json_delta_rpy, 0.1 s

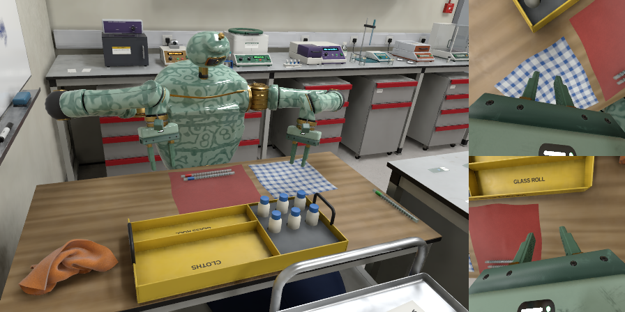R 482 -210 958, 26 5 -97, 17 -99 -1, 49. L 480 263 908, 17 -19 -97, -72 -70 1, 30. Base. Camera 1433 -330 1462, -84 31 -44, 32 95 5

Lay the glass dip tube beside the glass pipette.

{"left": {"position": {"x": 11.0, "y": 16.5, "z": 0.2}, "rotation": {"roll": 0.2, "pitch": -0.4, "yaw": 3.0}}}
